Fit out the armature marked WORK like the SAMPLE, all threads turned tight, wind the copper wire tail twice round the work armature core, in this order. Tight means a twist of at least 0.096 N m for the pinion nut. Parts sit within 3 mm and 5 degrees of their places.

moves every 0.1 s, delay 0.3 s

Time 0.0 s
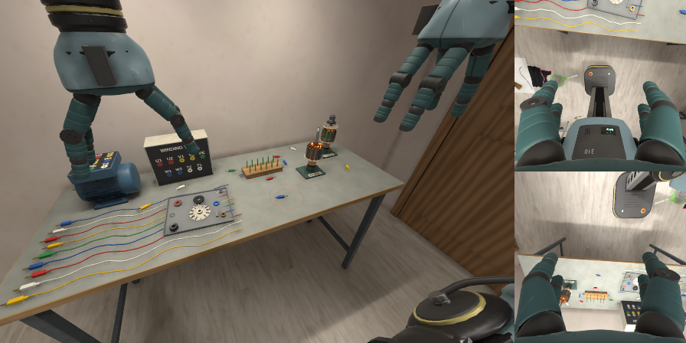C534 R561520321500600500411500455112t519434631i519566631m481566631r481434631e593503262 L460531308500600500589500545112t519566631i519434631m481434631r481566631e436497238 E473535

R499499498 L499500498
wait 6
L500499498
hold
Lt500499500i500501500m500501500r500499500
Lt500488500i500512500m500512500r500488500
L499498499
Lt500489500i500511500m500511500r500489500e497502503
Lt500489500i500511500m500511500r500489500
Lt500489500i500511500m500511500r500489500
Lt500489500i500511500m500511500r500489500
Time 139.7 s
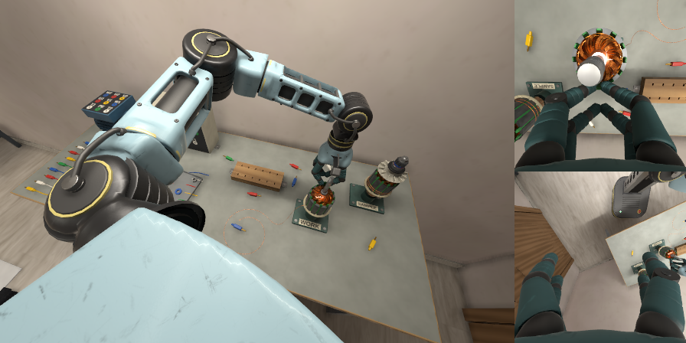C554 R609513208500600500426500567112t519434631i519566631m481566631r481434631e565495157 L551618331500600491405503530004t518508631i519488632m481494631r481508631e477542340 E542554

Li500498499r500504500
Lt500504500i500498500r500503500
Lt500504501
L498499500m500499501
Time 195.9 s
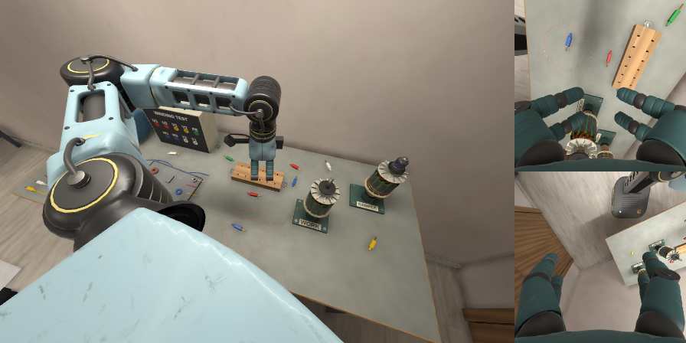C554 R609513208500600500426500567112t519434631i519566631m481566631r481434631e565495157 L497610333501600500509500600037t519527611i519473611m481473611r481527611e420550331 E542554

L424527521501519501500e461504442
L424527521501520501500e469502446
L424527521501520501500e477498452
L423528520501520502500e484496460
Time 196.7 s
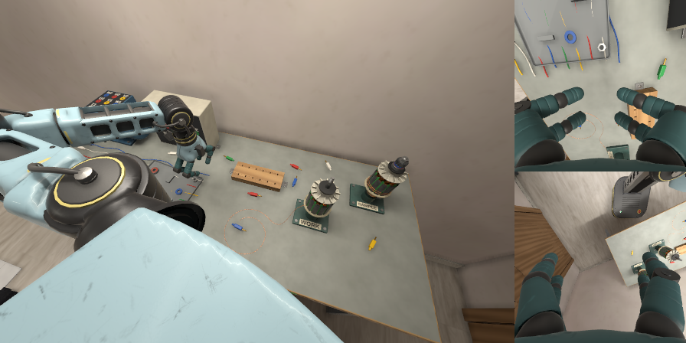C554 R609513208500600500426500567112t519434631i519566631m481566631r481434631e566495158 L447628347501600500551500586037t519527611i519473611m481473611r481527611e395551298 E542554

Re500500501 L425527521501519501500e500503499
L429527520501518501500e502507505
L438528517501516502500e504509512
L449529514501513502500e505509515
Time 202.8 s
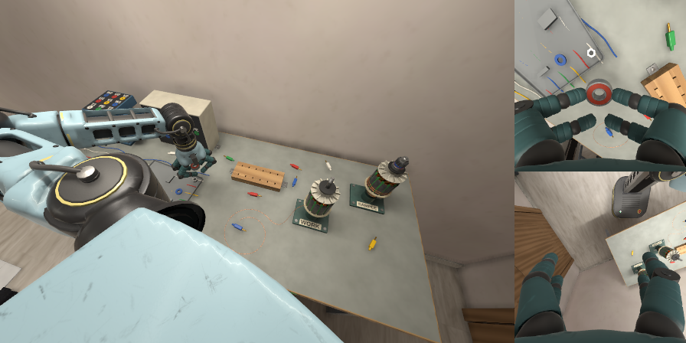C554 R609513208500600500426500567112t519434631i519566631m481566631r481434631e565495158 L456629344500600500585500553026t519520609i519477609m481487606r481513606e396551302 E542554

L577473475
L578473475
L577473474
Re500500500 L577473473e577488547
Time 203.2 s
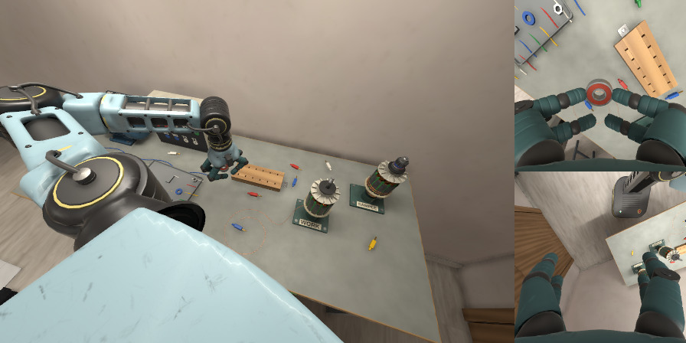C554 R609513208500600500426500567112t519434631i519566631m481566631r481434631e565495158 L479621336500600500585500553026t519520609i519477609m481487606r481513606e404551316 E542554

L577473473
L577473474
L576473474
L575474474
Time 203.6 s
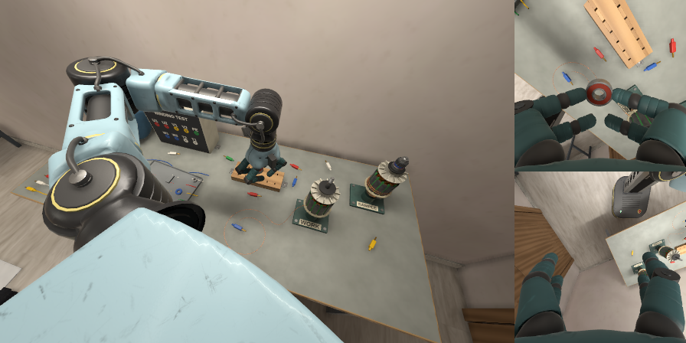C554 R609513208500600500426500567112t519434631i519566631m481566631r481434631e565495157 L510610327499600500585500553026t519520609i519477609m481487606r481513606e435548339 E542554

L568477476
L559482479e563488493
L546489484
L533495488
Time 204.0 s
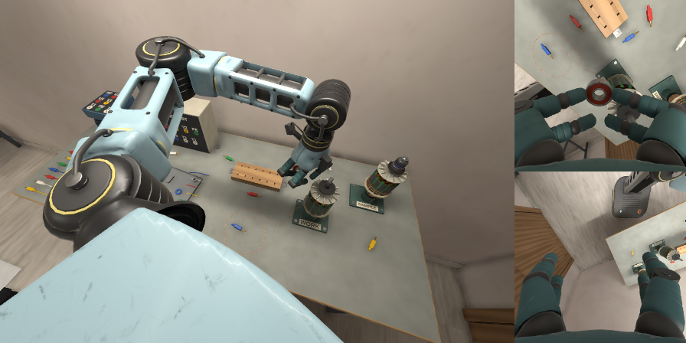C554 R609513208500600500426500567112t519434631i519566631m481566631r481434631e565495157 L536602318499600500585501553026t519520609i519477609m481487606r481513606e464544343 E542554

L519499493
L509502497
L502502499
hold
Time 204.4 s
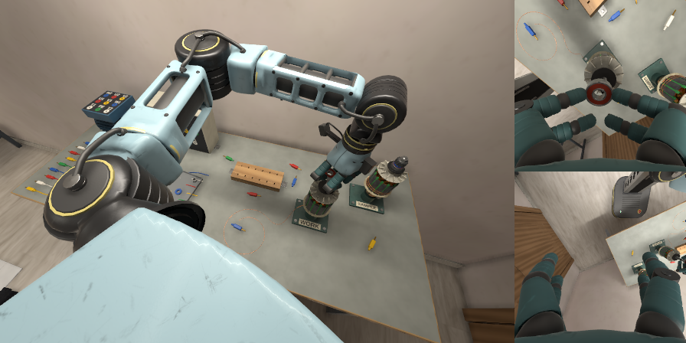C554 R609513208500600500426500567112t519434631i519566631m481566631r481434631e564495158 L549599314499600500585501553026t519520609i519477609m481487606r481513606e476541341 E542554

hold
hold
hold
hold
L498500500
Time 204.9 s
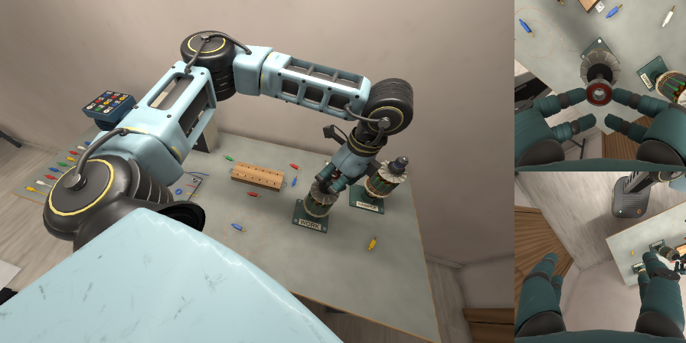C554 R609513208500600500426500567112t519434631i519566631m481566631r481434631e565495157 L550600314500600500585500553026t519520609i519477609m481487606r481513606e478542340 E542554

L497500500
hold
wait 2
Li500509495m500501499r500499499
L500501500t500494497i500511494m500502498r500497498
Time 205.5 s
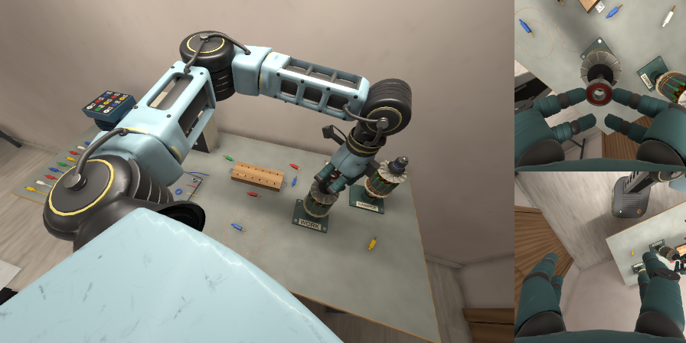C554 R609513208500600500426500567112t519434631i519566631m481566631r481434631e565495157 L550600314500600500585500553026t519520609i519477609m481487606r481513606e478542340 E542554

L500504500
L500506500
L499506500
L498506500
L498506500
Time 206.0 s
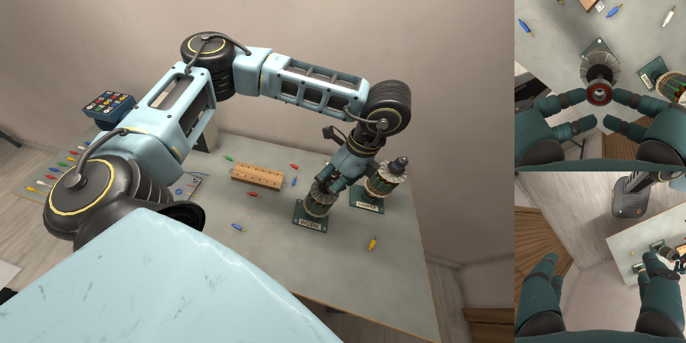C554 R609513208500600500426500567112t519434631i519566631m481566631r481434631e565495157 L550601314500600500585500553026t519520609i519478609m481489605r481511605e478542340 E542554

L498506500
L499506500
L499506500
L499506500
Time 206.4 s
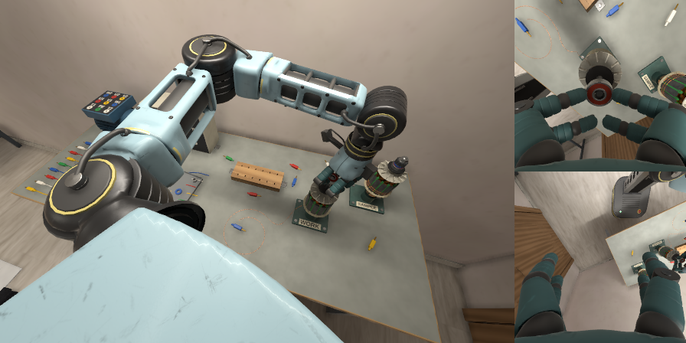C554 R609513208500600500426500567112t519434631i519566631m481566631r481434631e565495157 L550603314500600500585500553026t519520609i519478609m481489605r481511605e478543340 E542554

L499506499
L499506499
L499506499
L498507500
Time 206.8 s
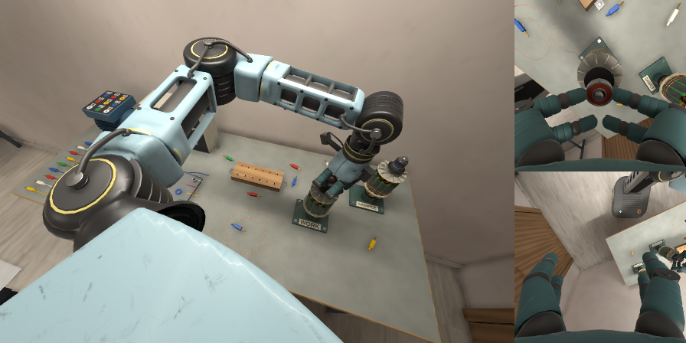C554 R609513208500600500426500567112t519434631i519566631m481566631r481434631e565495157 L550606314500600500585500553026t519520609i519478609m481489605r481511605e478544340 E542554

L499499500
hold
hold
hold
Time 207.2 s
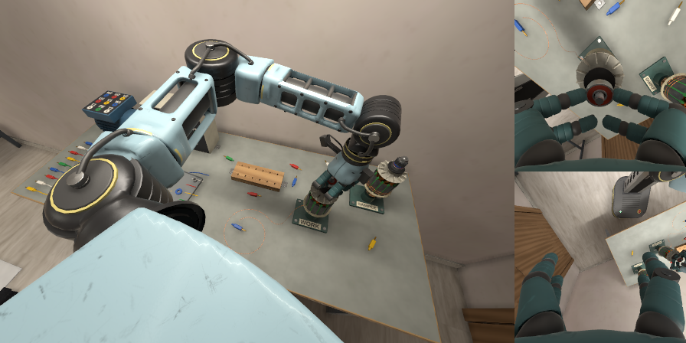C554 R609513208500600500426500567112t519434631i519566631m481566631r481434631e565495158 L550607314500600500585500553025t519520609i519479608m481489605r481511605e479545341 E542554

hold
hold
Lt500496498i500506498
Lt500499500i500501500
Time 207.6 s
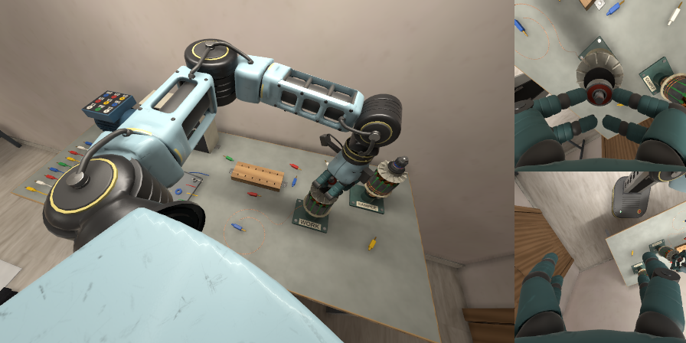C554 R609513208500600500426500567112t519434631i519566631m481566631r481434631e565495158 L550606314500600500585500553026t519520609i519478609m481489605r481511605e479545340 E542554

Lt500502500i500498500m500498500r500502500
Lt500503500m500497500r500503500
hold
hold
L498498500t500499500
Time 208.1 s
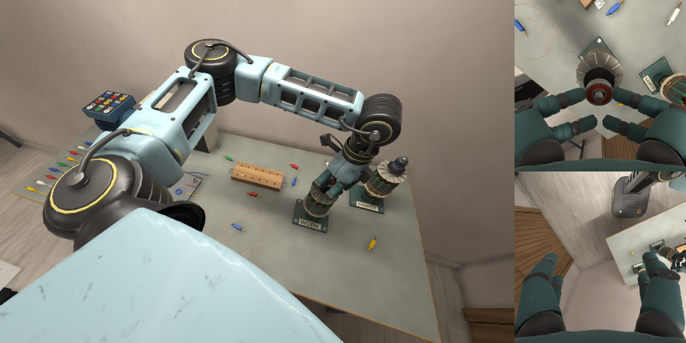C554 R609513208500600500426500567112t519434631i519566631m481566631r481434631e565495157 L550606314500600500585500553031t519523610i519476609m481487605r481513605e478545340 E542554

L498495500
L498491500
L498490499
L498491499i500502500m500495502r500505502
Li500503500m500494503r500506503
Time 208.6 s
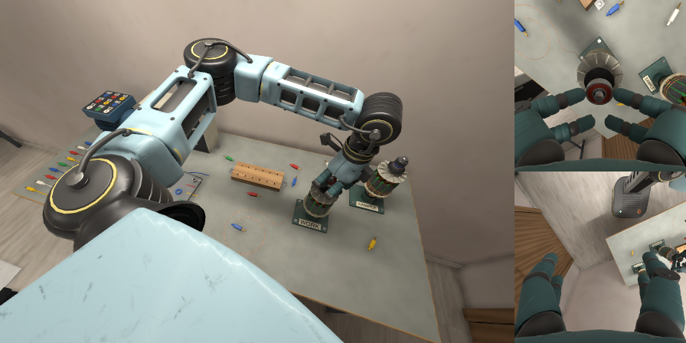C554 R609513208500600500426500567112t519434631i519566631m481566631r481434631e565495157 L550605314500600500585500553030t519522609i519476609m481486605r481513605e478544340 E542554

Lm500494503r500506503
Lm500496503r500505503
Lt500495500i500505500m500503502r500497502
Li500505500r500496501
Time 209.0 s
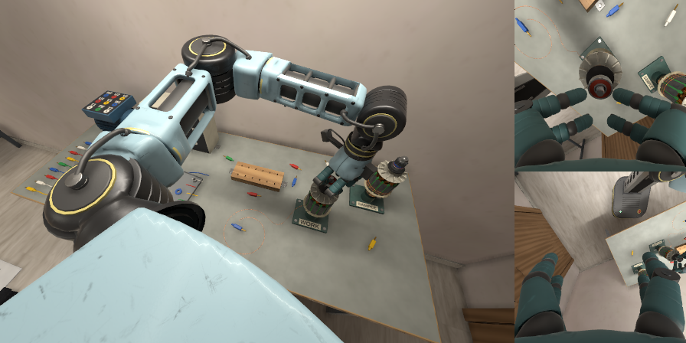C554 R609513208500600500426500567112t519434631i519566631m481566631r481434631e565495157 L550603314500600500585500553027t519522609i519478609m481481607r481518607e478543340 E542554

Lt500495499i500505500
Lt500498499i500502499m500502499r500498499
Lt500494496i500509495m500509495r500492495
Lt500498499i500503499m500503499r500497499
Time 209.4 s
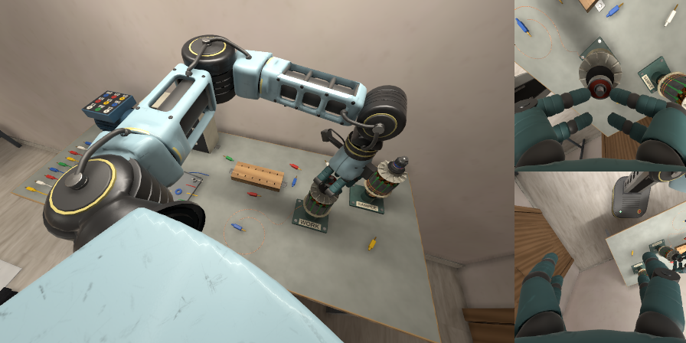C554 R609513208500600500426500567112t519434631i519566631m481566631r481434631e565495157 L550603314500600500585500553019t519517609i519482609m481483609r481517609e478543340 E542554

Lt500495497i500508496m500508496r500492496
L498502500t500502503i500497503m500497503r500503503
L498504500t500502503
L499506500t500503502i500496503m500495503
L499506500
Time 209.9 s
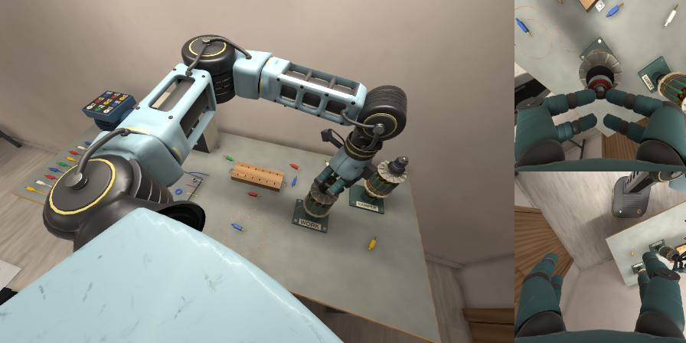C554 R609513208500600500426500567112t519434631i519566631m481566631r481434631e565495157 L550603314500600500585500553007t519512606i519489606m481490606r481510606e478543340 E542554

L499506499
L499507499500500500500i500499501
hold
Lt500501502
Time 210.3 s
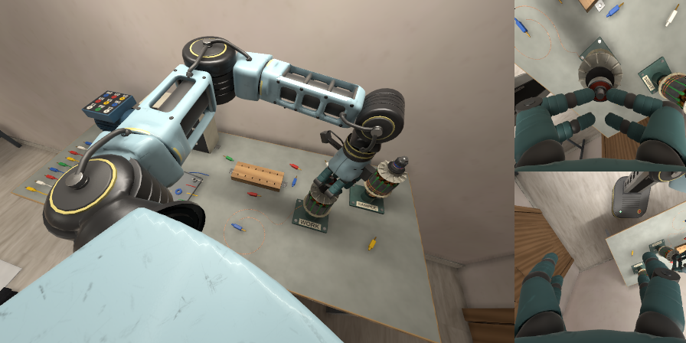C554 R609513208500600500426500567112t519434631i519566631m481566631r481434631e565495158 L550604314500600500585500553012t519514608i519486608m481486609r481514609e478544340 E542554

Lt500501503i500498503
hold
Li500497504
Lt500501503
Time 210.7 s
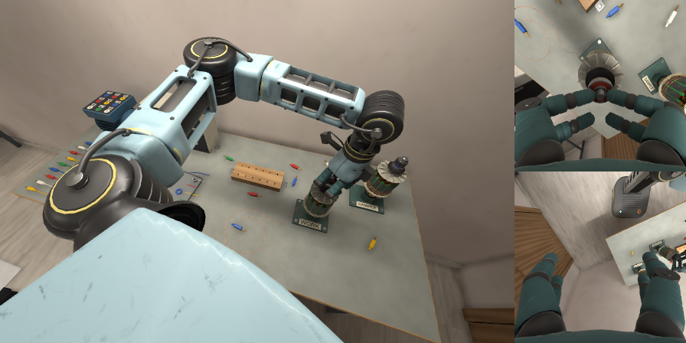C554 R609513208500600500426500567112t519434631i519566631m481566631r481434631e565495158 L550605314500600501585499553012t519514607i519486607m481485609r481515609e479544341 E542554

L499507499t500502504i500497505
L499509499
L498511499i500496506
L499512500
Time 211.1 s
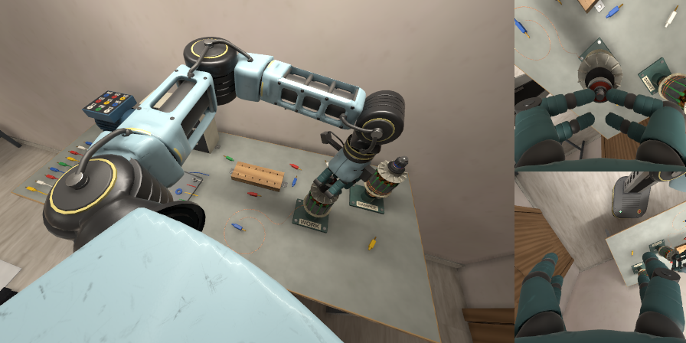C554 R609513208500600500426500567112t519434631i519566631m481566631r481434631e565495158 L550604314500600501585499553012t519514608i519486607m481485609r481515609e479544341 E542554

L499512500i500495507
L499513500i500494507
L499513500i500493508
L499514500
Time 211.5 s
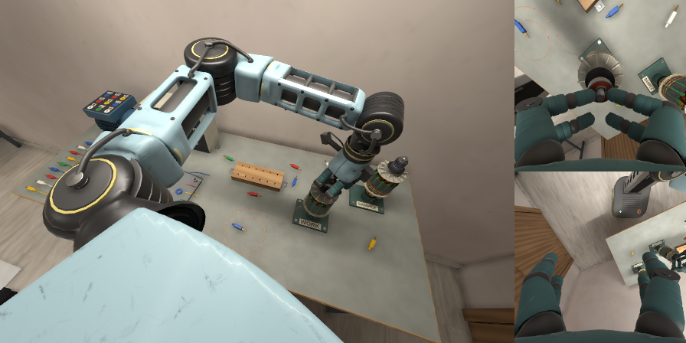C554 R609513208500600501426500567112t519434631i519566631m481566631r481434631e565495158 L551605315500600501585499553011t519515609i519487606m481485609r481515609e479544341 E542554

Li500492509
L499514500t500502503i500492510
Li500491510
L499514500
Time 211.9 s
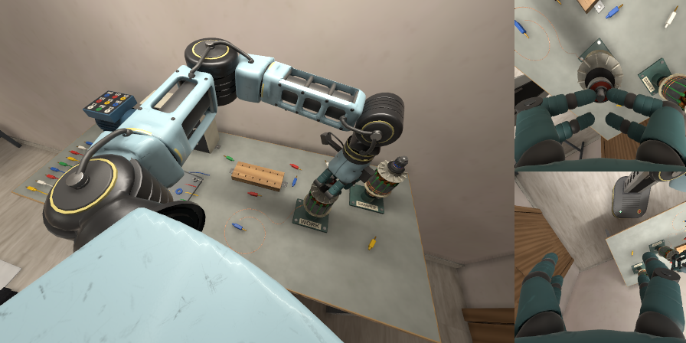C554 R609513208500600501426500567112t519434631i519566631m481566631r481434631e565495158 L551605315500600502585499553011t519514609i519487606m481485609r481515609e479545341 E542554

Li500490510
L499512500
L499513500t500503504
Lt500504504i500490509
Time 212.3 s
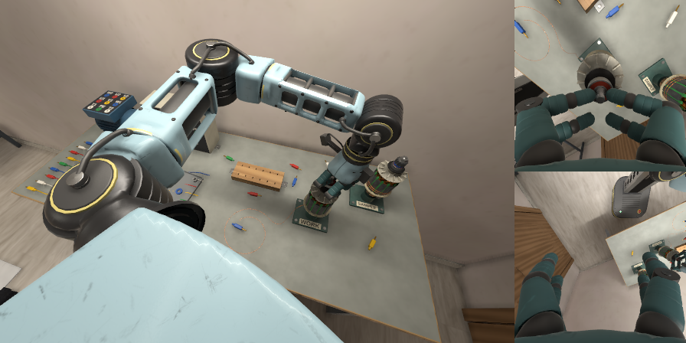C554 R609513208500600501426500567112t519434631i519566631m481566631r481434631e565495158 L551606315500600502585499553011t519514608i519487608m481485609r481515609e479545341 E542554

L498513499i500490509
L498513499
L498513500t500505505i500489509
L499513500t500505505
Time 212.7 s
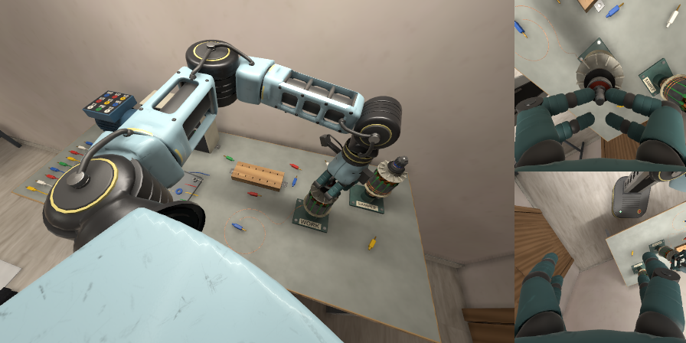C554 R609513208500600501426500567112t519434631i519566631m481566631r481434631e565495158 L551607315500600502585499553011t519513608i519486609m481485609r481515609e479545341 E542554

L499513500t500506505
L499513500
L499514500i500488508
Lt500507505
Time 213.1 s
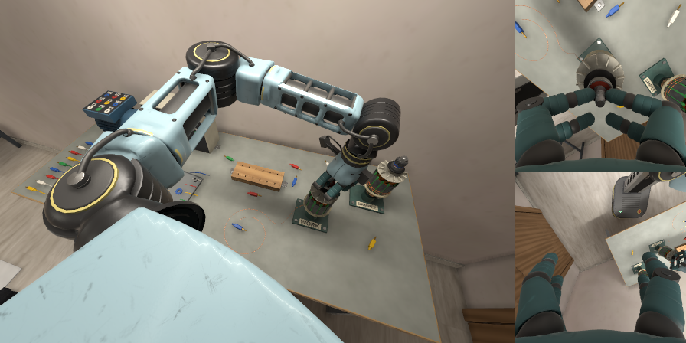C554 R609513208500600501426500567112t519434631i519566631m481566631r481434631e565495158 L551608315500600502585499553011t518513608i519486609m481485609r481515609e479546341 E542554

L499513500
L498513500i500487508
Lt501508506
L499513500
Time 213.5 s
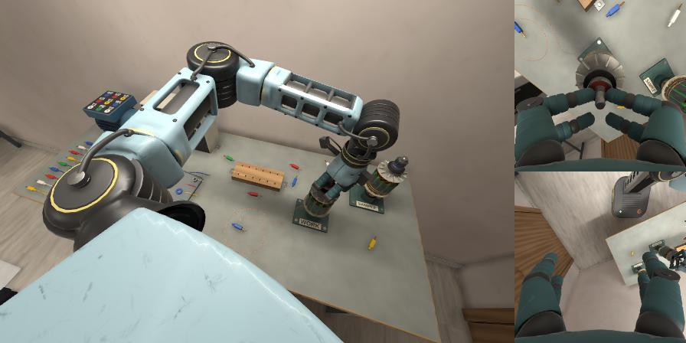C554 R609513208500600501426500567112t519434631i519566631m481566631r481434631e565495158 L551609315500600502585499553011t518513608i519486609m481485609r481515609e480546341 E542554

L499512500i500486509
hold
Lt499508506i500486509
hold
